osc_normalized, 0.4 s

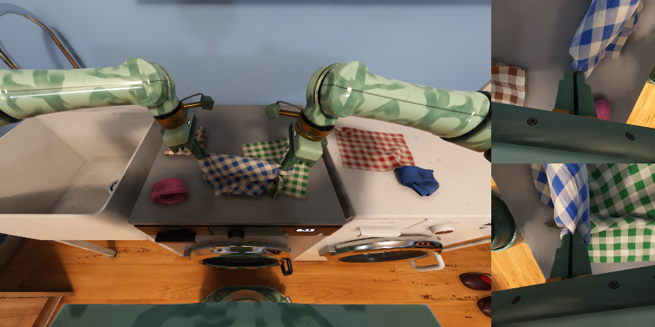R 433 -106 957, 2 20 -98, 99 -13 -1, 2. L 484 131 943, 0 -26 -97, -100 -7 2, 2. Base. Head 0 52. Camera 171 0 1297, 62 0 -78, 0 -100 0

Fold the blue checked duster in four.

[0.161, -0.024, -0.117, 0.001, -0.007, -0.001, 0.99, 0.244, -0.050, -0.211, 0.000, 0.000, 0.000, 0.96, 0.000, 0.000, 0.000, 0.000, 0.000]
